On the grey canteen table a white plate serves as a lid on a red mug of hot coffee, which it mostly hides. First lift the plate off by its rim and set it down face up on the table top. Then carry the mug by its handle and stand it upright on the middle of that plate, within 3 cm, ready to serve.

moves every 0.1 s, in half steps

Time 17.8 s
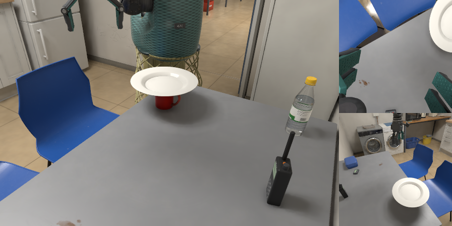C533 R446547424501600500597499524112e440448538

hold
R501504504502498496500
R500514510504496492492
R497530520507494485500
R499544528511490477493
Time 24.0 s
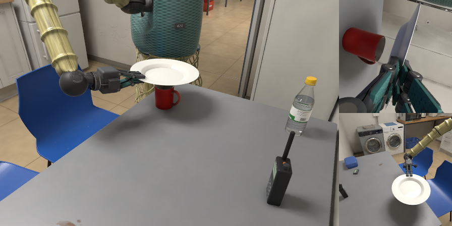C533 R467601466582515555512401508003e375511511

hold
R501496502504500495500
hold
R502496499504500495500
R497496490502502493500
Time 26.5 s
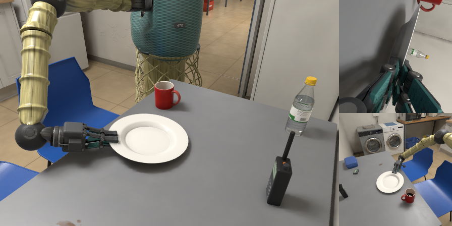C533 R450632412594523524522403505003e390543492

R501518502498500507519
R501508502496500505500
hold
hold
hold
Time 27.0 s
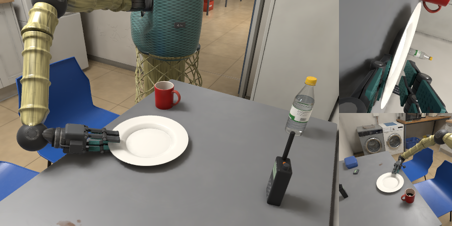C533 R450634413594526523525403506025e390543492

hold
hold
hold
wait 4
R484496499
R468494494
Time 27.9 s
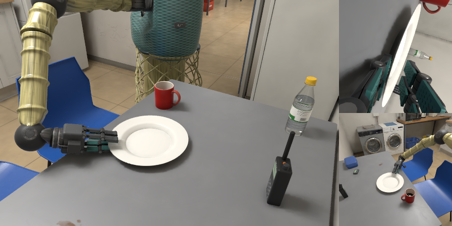C533 R447634412594526523525403506025e390543492

R451488491500498503500
R447480492498496507509
R472462503492490516500
R503446518489482526514
R526442525487480530500
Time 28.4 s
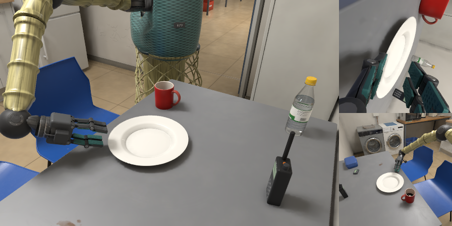C533 R440625413587540530537408515040e389535494

R535448531487480530504
R540456538487480530500
R541464539487480530500
R546468543487478530503
R552470546487478530505
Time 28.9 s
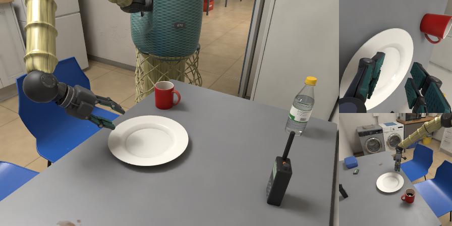C533 R452615424566565537555424535050e397508498

R554472550487480530500e569408519
R554476552487480530500
R558480554487480530500
R560480555489480528500
R562484556489480528500
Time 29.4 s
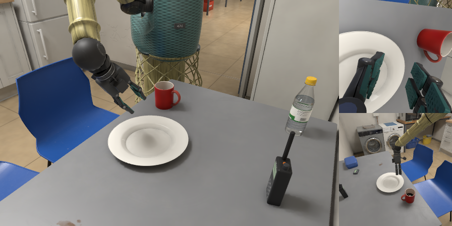C533 R467610439539584537564446554050e417485505

R563486555487480530503
R563488558487480530500
R564488560489480528500
R567490560489480528500
R567492560487480530500
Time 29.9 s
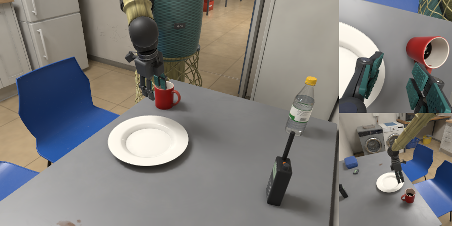C533 R485607456508595530563472572053e447466515

R567492560487482530500
R567490560489482528500
R567492560489480528500
R563494555489482526500
R548494542491488519500
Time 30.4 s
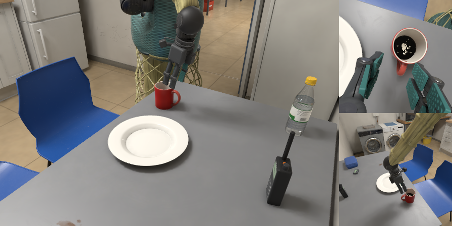C533 R502605472479596517554497584053e483457533

R529496529495492514500
R511498512
R505500504500498500500
hold
hold
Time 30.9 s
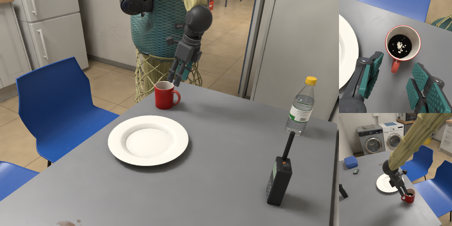C533 R505605474475596515551500586053e492457538

R504512499500500500492
R512530499500500500482
R514550499
R513560498e530536470
R509560498
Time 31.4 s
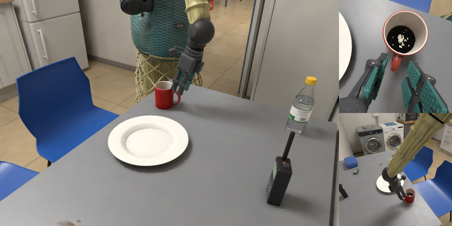C533 R507615474475596515551500586035e496463533

R504554499
R500540500
R498526501
hold
hold
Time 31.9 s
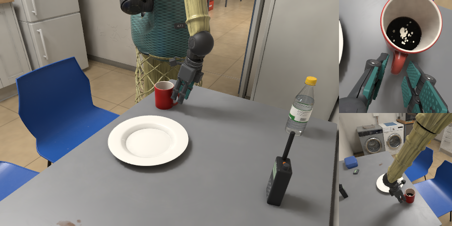C533 R508625474475596515551500586035e500468528

R500500500
R500500500500500500465
hold
hold
hold
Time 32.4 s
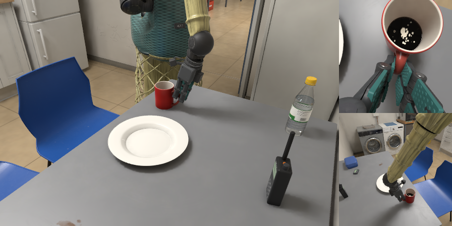C533 R508625474475596515551500586013e500468528

hold
hold
hold
hold
R498492501
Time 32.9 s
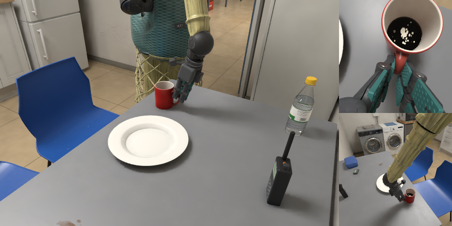C533 R508625474475596515551500586014e499468528

R498484501
R500470500
R503462500
R503464500
R500476500
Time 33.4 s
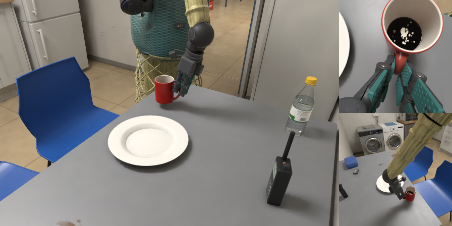C533 R508617474475596514551500586014e497464531

R500488500
hold
hold
R498492494502500503500
R495486484
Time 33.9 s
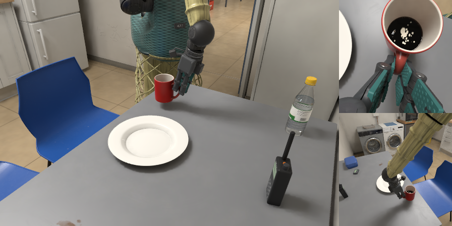C533 R508616473475596515551500586014e497463532

R492480466
R488476450
R483474433
R481480420
R479486414
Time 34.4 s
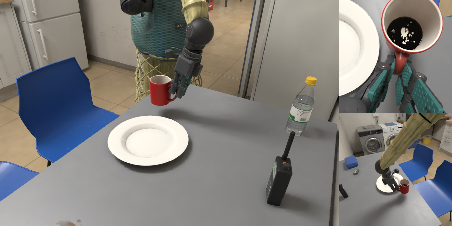C533 R504611456475596516551500586014e491466526

R477492412
R479496414
R479498414
R479500414
R481504417
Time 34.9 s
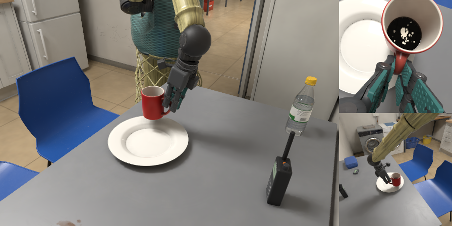C533 R498611431475596516551499586014e486477513

R481508420
R483514426
R484522435
R488524447
R492518466
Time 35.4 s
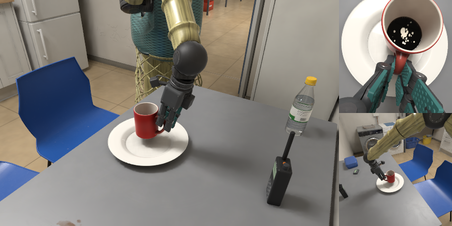C533 R494616413475596516551499586014e482492501

R496510481
R500502493
hold
hold
hold
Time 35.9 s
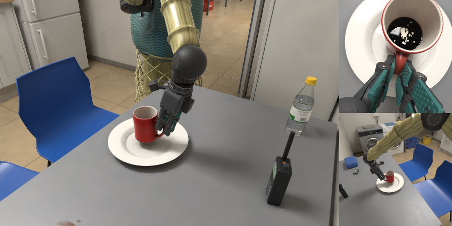C533 R493617411475596515551500586014e482494499

R501502502
R502510503
R505516506
R506518508
R504512505
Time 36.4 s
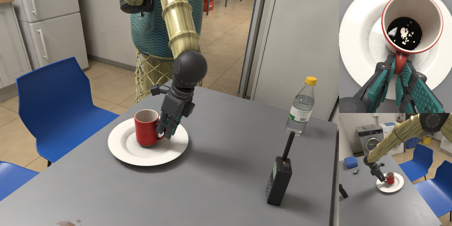C533 R494622412475596515551500586014e482496499

R501508502
R500504500
R501502502
R501500502
hold
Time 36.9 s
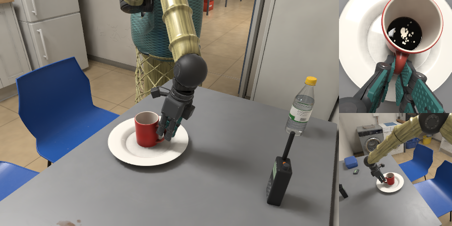C533 R494623412475596515551500586014e483497498

hold
R500500500500500500523
hold
hold
hold
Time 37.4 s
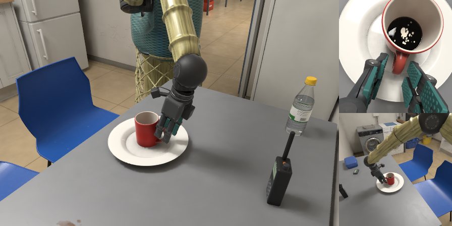C533 R494624412475596515551500586037e483497498

R500496500500500500503
R503484500
R504466499500500500511
R506438498
R508416497500500500519
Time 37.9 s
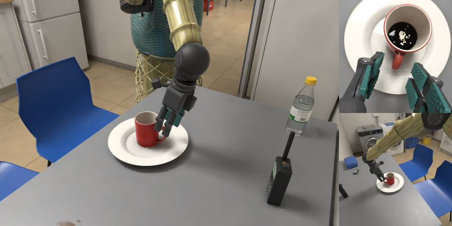C533 R495613412475596515551500586054e482493500

R506406498
R503410500500500500514
R502432499
R500458500
R500482500
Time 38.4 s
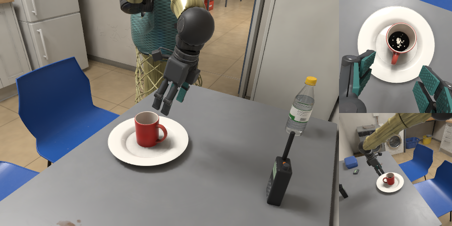C533 R496595411475596515551500586076e481484506

hold
hold
hold
hold
hold
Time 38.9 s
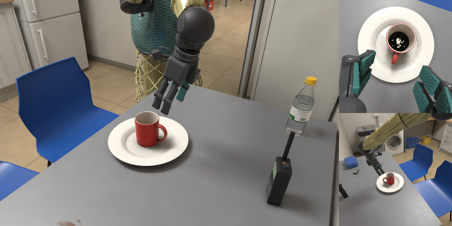C533 R496595411475596515551500586076e481484506

hold
hold
hold
hold
hold
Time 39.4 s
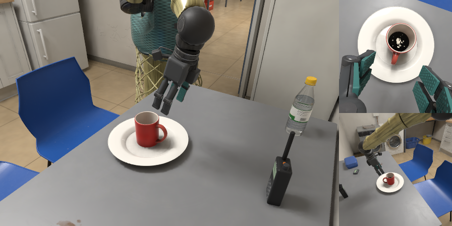C533 R496595411475596515551500586076e481484506

done
